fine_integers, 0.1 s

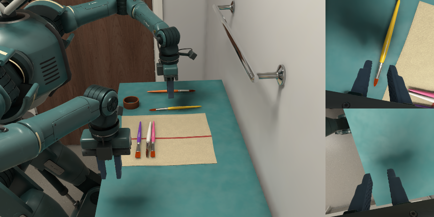R 306 -276 93, 1 1 -100, 100 0 1, 26. L 460 181 68, 1 -1 -100, 7 -100 1, 27. Base. Camera 451 -951 679, -2 86 -51, 100 0 -3
30569,-27591,9308,-22159,-22214,-222,2648,46007,18127,6842,31330,1146,168,2726,0,0,0

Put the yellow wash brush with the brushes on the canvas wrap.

30565,-27598,9286,-22158,-22215,-221,2648,46506,17917,5842,31421,1011,173,2726,0,0,0
